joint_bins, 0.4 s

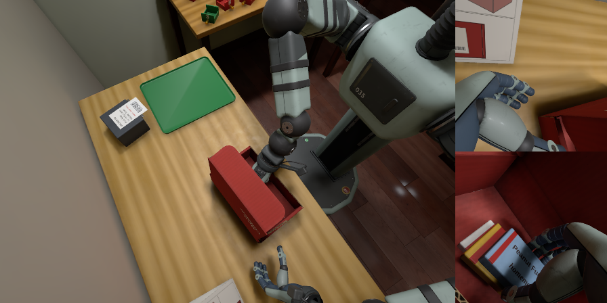R joints 122 0 49 105 41 15 -2, 500 24 46, -1 1 -100, 97 26 -1, 50, tips 13 8 105, 18 71 106, 4 71 105, -11 70 102. L joints 118 42 36 77 15 -44 12, 579 205 115, -29 -83 -47, -75 -10 65, 70, tips 12 2 104, 18 -80 105, 3 -80 105, -11 -81 102. Torso joints 680. Base. Camera 644 144 759, -17 -35 -92, -87 49 -3

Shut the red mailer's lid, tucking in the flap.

128 128 128 128 128 128 128 198 128 123 128 128 131 128 128 132 128 128 132 128 128 128 128 128 128 128 128 219 128 128 128 128 128 128 128 128 128 128 128 128 128 128 128 128
